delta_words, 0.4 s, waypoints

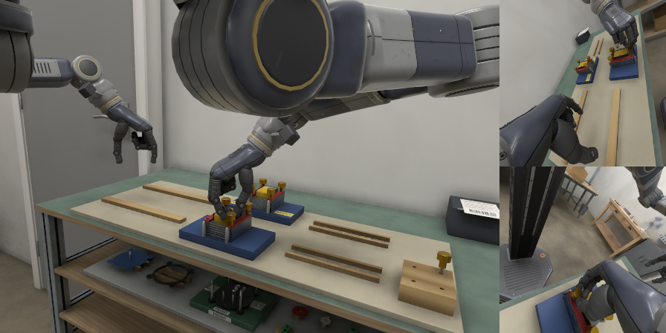R -29 239 611, 0 100 1, -99 0 -16, 5, tips 11 35 123, 22 61 126, 6 49 121, -10 43 56, -22 42 51. L -284 185 823, 0 100 -1, -98 0 -21, 46, tips 15 -5 125, 15 -88 126, 7 -43 74, -10 -40 66, -22 -39 60. Base. Camera 329, 1 23 97, 100 -4 0

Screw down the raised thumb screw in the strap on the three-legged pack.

R right 1 up 2 near 7 ccw 1 open 15t498493500i500506500m500514503r500499501l500499501 L up 1 near 1 close 1t500500500i500500500m500500499r500500499l500500500 B500500500
